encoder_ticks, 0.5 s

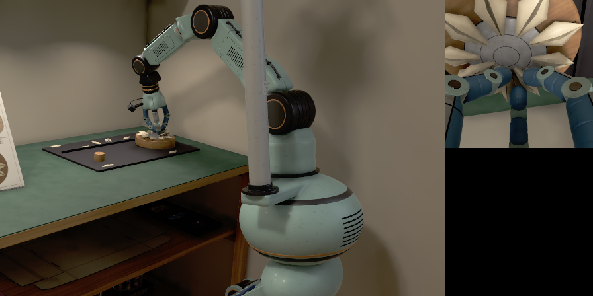R joints 4 39 75 -19 58 49, 567 -117 63, -3 -29 -96, 74 -65 17, 13, tips 0 -17 147, 12 7 147, -11 6 147. Torso joints 188. Base. Camera -804 1252 518, 60 -76 -25, -77 -63 9
2097,2489,2903,1829,2705,2609,13,0,-17,147,12,7,147,-11,6,147,188,0,0,2048

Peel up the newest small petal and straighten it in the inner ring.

2096,2487,2899,1830,2709,2607,5,0,-13,145,9,5,144,-9,5,145,188,0,0,2048
